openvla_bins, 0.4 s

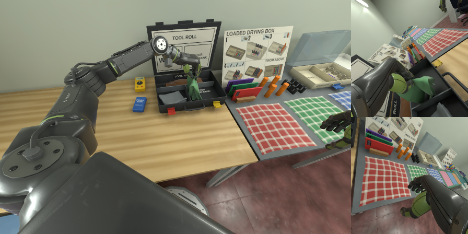R 483 59 390, 2 59 81, 48 -71 51, 60, tips 15 9 124, 21 85 125, 4 84 125, -13 85 122, -28 86 109. L 96 -196 611, 33 54 77, -93 32 17, 0, tips 13 -38 124, 22 -50 126, 4 -51 125, -13 -47 122, -28 -49 109. Base. Head 28 52. Camera 506, 0 -61 -79

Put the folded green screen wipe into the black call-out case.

128 128 128 128 128 128 161 128 128 128 128 128 128 128 128 128 128 128 128 128 128 128 100 143 139 129 133 123 0 128 128 128 128 128 128 128 128 128 128 128 128 128 128 128 128 128 128 128 128
